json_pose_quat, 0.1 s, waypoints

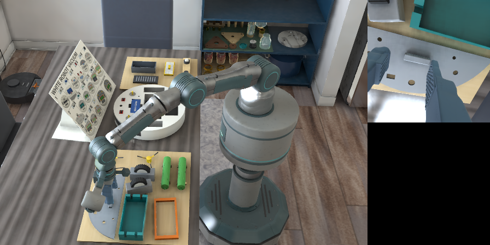R 611 501 815, 0 8 -100, 4 100 8, 60. Base. Camera 337 1475 2103, 0 -74 -67, -100 -2 2
{"arm": {"position": [0.611, 0.501, 0.815], "rotation": [0.001, 0.022, 0.999, 0.039], "gripper": 0.060}, "base": [0.000, 0.000, 0.000]}

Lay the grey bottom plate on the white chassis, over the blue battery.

{"arm": {"position": [0.612, 0.504, 0.810], "rotation": [0.002, 0.015, 0.999, 0.046]}, "base": [0.000, 0.001, 0.000]}
